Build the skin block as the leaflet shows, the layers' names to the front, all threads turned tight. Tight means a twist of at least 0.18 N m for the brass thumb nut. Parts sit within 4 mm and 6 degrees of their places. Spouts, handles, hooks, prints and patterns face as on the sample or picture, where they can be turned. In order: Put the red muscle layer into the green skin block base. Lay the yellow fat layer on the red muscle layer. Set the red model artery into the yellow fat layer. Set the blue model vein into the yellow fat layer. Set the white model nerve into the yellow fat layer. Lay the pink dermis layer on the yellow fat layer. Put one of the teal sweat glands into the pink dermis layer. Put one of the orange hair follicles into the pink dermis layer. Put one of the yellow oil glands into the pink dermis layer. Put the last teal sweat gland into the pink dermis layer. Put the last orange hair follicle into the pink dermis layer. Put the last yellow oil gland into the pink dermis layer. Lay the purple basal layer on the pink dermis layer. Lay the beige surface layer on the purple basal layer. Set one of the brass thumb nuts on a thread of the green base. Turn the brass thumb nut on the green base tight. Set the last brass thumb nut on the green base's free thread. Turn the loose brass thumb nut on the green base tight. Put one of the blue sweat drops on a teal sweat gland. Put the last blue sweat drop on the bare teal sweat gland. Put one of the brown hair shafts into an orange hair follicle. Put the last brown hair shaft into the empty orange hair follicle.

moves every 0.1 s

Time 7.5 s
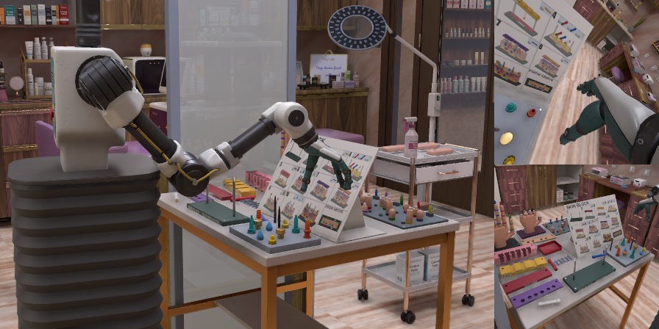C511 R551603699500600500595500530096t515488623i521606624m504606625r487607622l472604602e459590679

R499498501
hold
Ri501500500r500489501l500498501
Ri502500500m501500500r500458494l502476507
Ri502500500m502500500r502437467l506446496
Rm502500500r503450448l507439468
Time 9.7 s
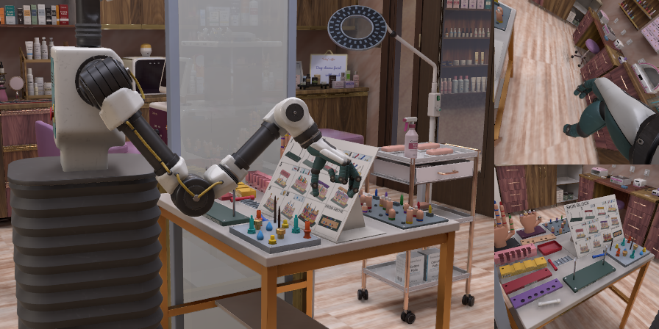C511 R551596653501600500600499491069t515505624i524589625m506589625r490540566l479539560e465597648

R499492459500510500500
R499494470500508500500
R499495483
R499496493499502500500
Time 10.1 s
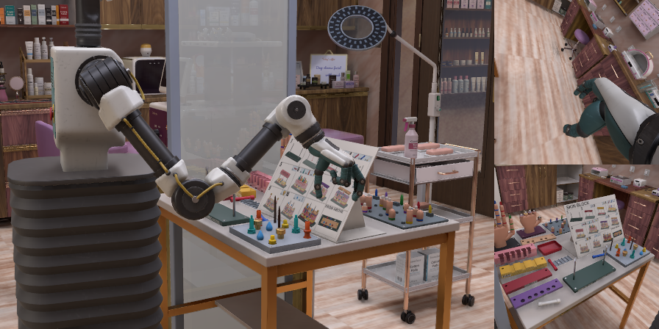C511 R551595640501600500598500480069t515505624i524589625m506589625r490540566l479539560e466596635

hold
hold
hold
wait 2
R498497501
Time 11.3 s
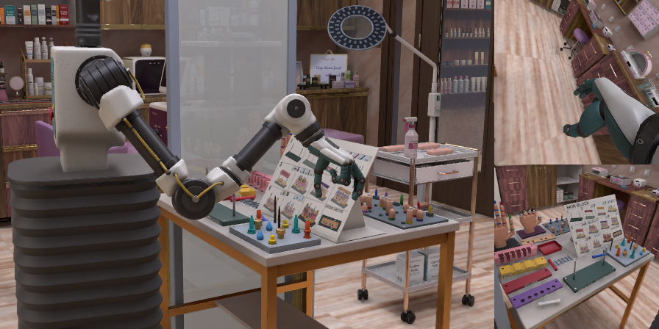C511 R551594639500600500598500480069t515505624i524589625m506589625r490540566l479539560e466596635

B500502507
B500505516
B501508525
B501511534
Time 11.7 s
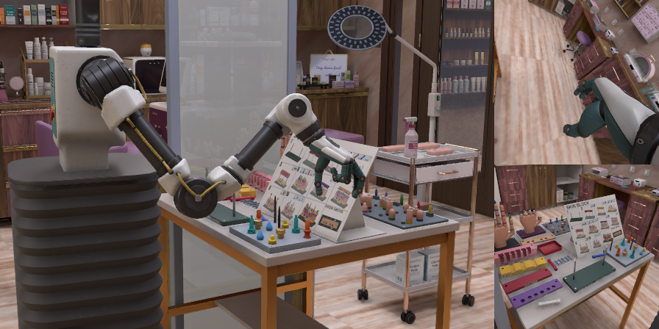C511 R552594647500600500599500484069t515505624i524589625m506589625r490540566l479539560e467596640

B501513542
B500516549
B500518557
B500520563
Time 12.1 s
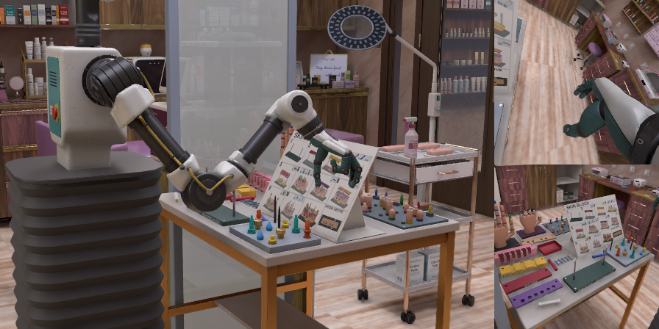C511 R554594675500600500600500498069t515505624i524589625m506589625r490540566l479539560e471596656

B500522568
B500523573
B500525578
B501525581
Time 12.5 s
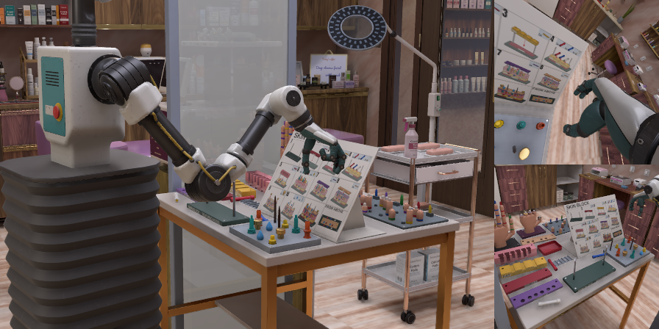C511 R549594717500600500598500519069t515505624i524589625m506589625r490540566l479539560e472596681

B500526583
B500527586
B500528587
R497497500 B500527585
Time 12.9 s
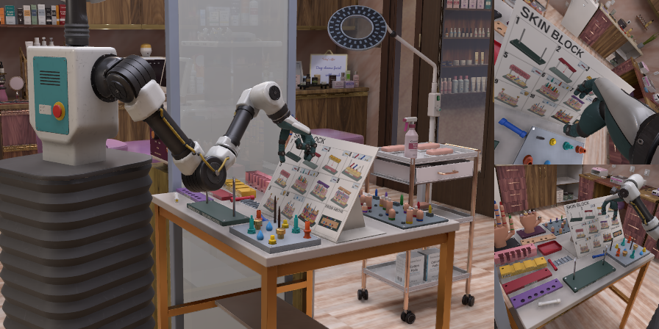C511 R533594763501600500591500542069t515505624i524589625m506589625r490540566l479539560e467596709

B500527584
B500527583
B500526581
B500524577
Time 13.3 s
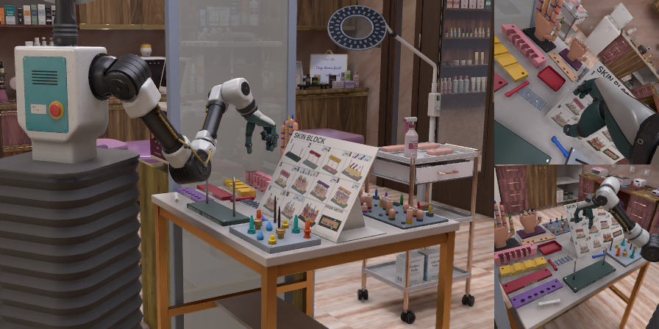C511 R507594803501600500578500562069t515505624i524589625m506589625r490540566l479539560e455596735

B500523573
B500521566
B500519560
B501517554
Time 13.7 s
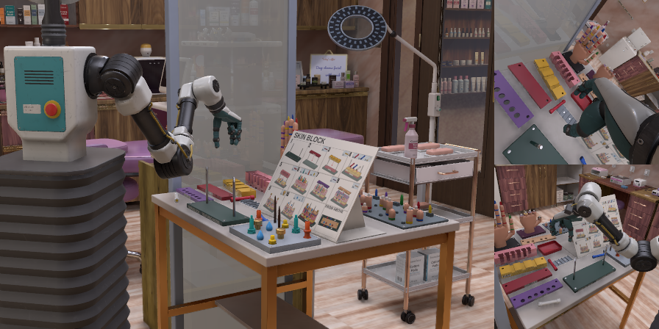C511 R481594827501600500566500575069t515505624i524589625m506589625r490540566l479539560e442596753

B501515547
B501512538
B500509531
R499498499501500500500 B500507522
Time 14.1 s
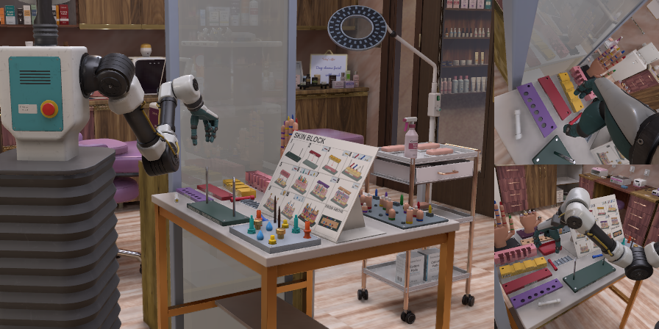C511 R459594844501600500555500584069t515505624i524589625m506589625r490540566l479539560e432596763

B500504513
R499498498
hold
hold
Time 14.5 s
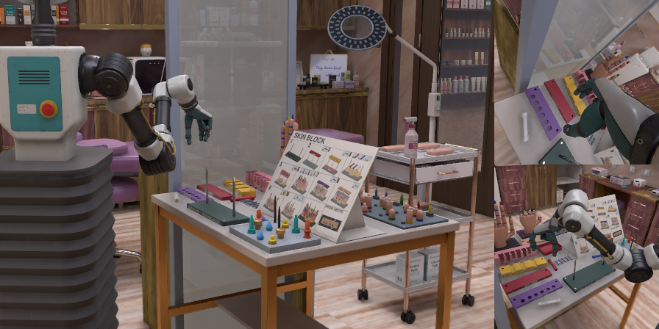C511 R455594846501600501553499585069t515505624i524589625m506589625r490540566l479539560e430596764

hold
hold
R502508504500504500500
R508519509500509500500
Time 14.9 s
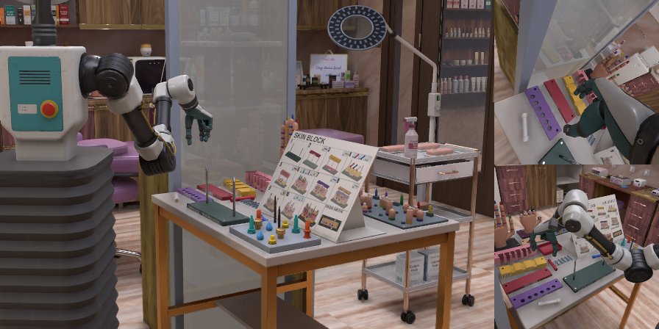C511 R455594846501600501553499585069t515505624i524589625m506589625r490540566l479539560e429596764

R515532516500514500500
R519539520501517499500
R520545523501519499500
R520546523501520499500
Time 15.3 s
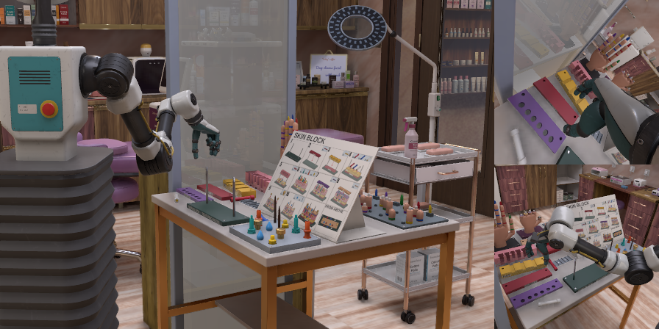C511 R463610854501600501571499570069t515505624i524589625m506589625r490540566l479539560e427596766

R520544523500520499500
R519542521500519499500
R516535517501516499500
R512526513501512499500
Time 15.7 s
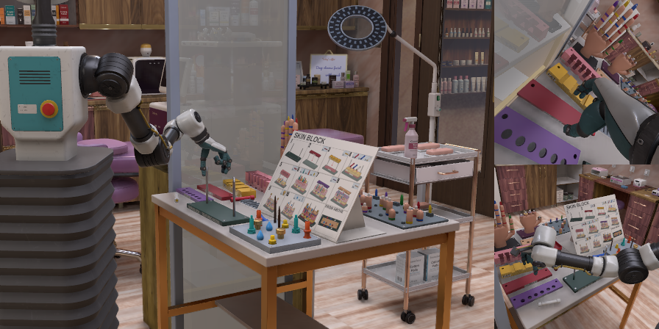C511 R471628862501600500587499550069t515505624i524589625m506589625r490540566l479539560e424591774

R506512507
hold
hold
hold
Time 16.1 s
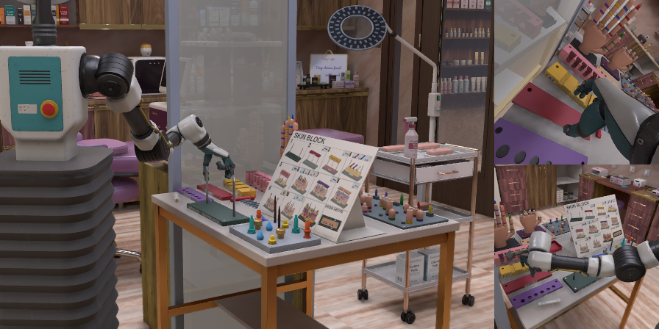C511 R473631864502600500589498545069t515505624i524589625m506589625r490540566l479539560e424588776

hold
R497508501
R495517502501500500500
R494524502
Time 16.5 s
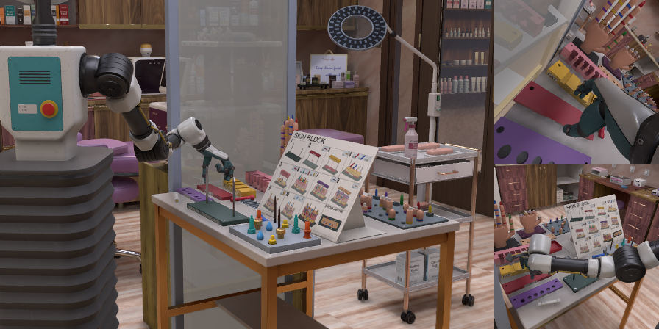C511 R472634865502600500589498546069t515505624i524589625m506589625r490540566l479539560e423588777

R496524501
R497521500
R498515499
R499507499
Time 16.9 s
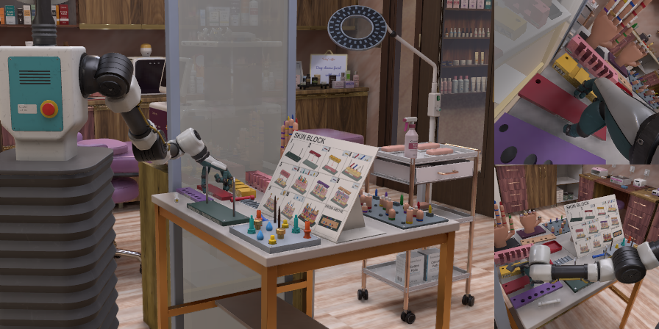C511 R471644866502600501589498545069t515505624i524589625m506589625r490540566l479539560e422588777

hold
hold
Rt500506500i500494500m500494500
Rt500502500i500499500m500499500
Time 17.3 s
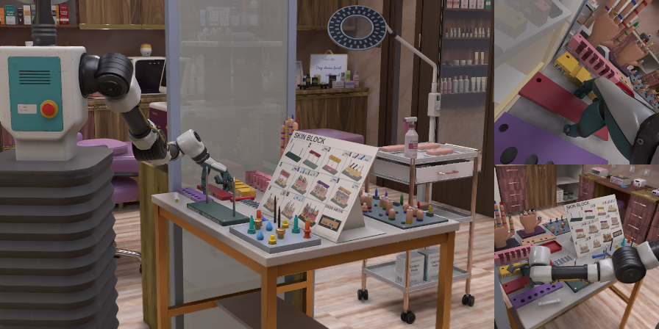C511 R471645866502600501589498545067t515505624i524587625m506588625r490540566l479539560e422588778

Rt500510500i500496500m500496500r500500498l500500499
Rt501518499i500493500m500493499r500500497l501500497
Rt501524497i499489499m500489498r500500497
Rt501521497i499489499m500489498r500500497l501501497
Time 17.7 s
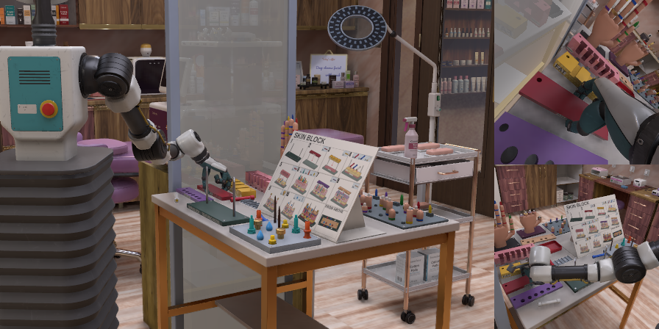C511 R471645866502600501589498545051t515515624i523582625m506582625r490540563l479539557e422588778

Rt501520496i499487498m500488498r500500497l501500497
Rt501520496r500500497
Rt501521496r500500497l500500498
Ri499489499r500501497l500500498
R499498499500499500500
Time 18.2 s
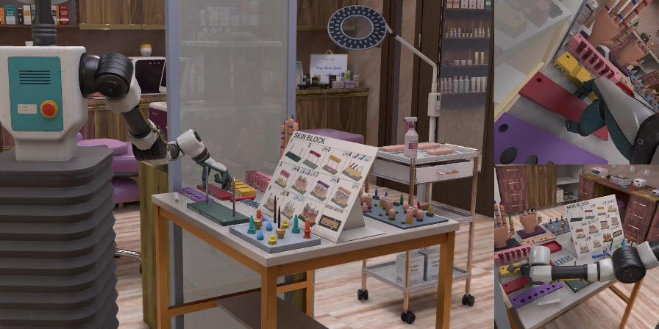C511 R471645866502600501589498545051t515515624i523580625m506581625r490540559l479539554e422588778

Rr500501498l500501498
hold
hold
R499488499r500501499l500501499
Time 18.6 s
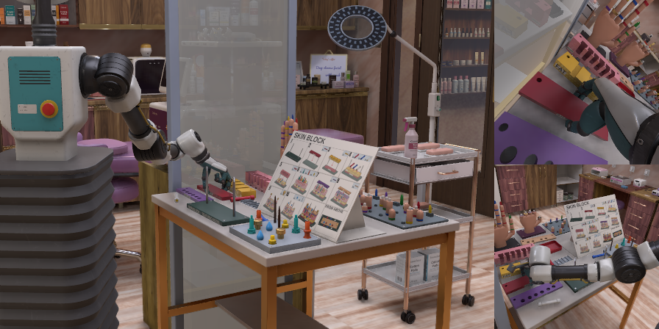C511 R471645866501600501589499546051t515515624i523581625m506581625r490541557l479540552e422588778

R499478498
R498471493
R495473484500498500500r499501499l500501499
R492477472500495500500
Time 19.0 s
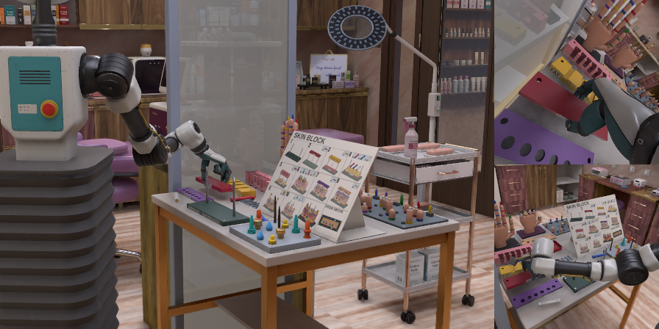C511 R470636863501600501588498547051t515515624i523581625m506581625r490542556l478541551e423591774

R490480463500494500500
R489482456500493500500
R488482455500493500500
R489484461500493500500
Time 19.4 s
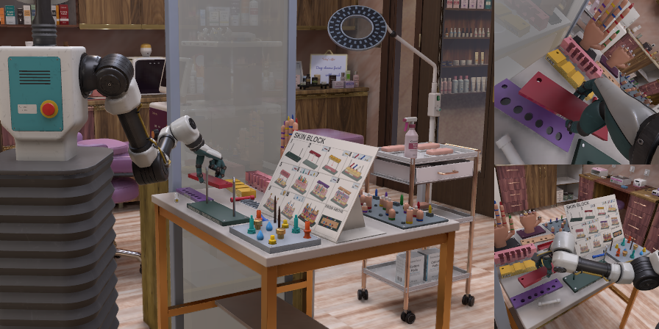C511 R466629845502600502583498556051t515515624i523581625m506581625r490542556l478542550e425602757

R491487470500495500500
R494492483
R497496493499499500500
hold
